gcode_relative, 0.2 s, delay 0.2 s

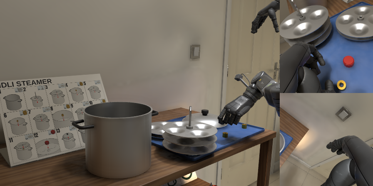R 435 41 459, 0 0 -100, 100 0 0, 96, tips 15 -12 123, 21 106 124, 4 106 125, -13 107 122, -28 104 102. L 388 392 68, 35 -4 -94, -12 -99 0, 20, tips 17 -22 106, 17 -71 107, 6 -43 74, -10 -40 66, -21 -39 60. Base. Camera -234 1372 403, 76 -63 -18, -64 -77 0

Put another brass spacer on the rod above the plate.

T1 G91 G1 X-0.1 Y0.3 Z0.0
T2 G91 G1 X0.8 Y-1.5 Z-0.2 A-0.2 B-0.1 C0.0 S20.3
